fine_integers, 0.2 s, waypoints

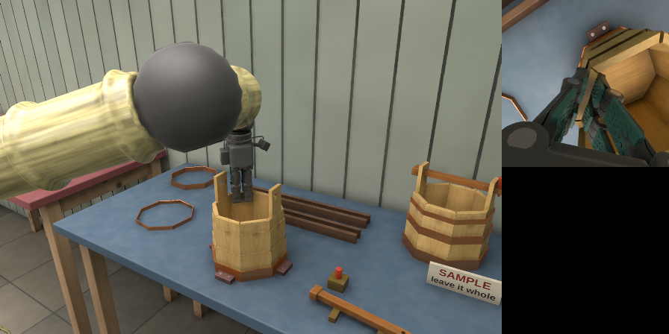R 753 -189 143, 0 0 -100, -42 -91 0, 8. Camera 273 -903 563, 54 75 -37, 80 -59 -3
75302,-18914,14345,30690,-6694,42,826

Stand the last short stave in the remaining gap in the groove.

75302,-18899,14311,30706,-6700,44,2944
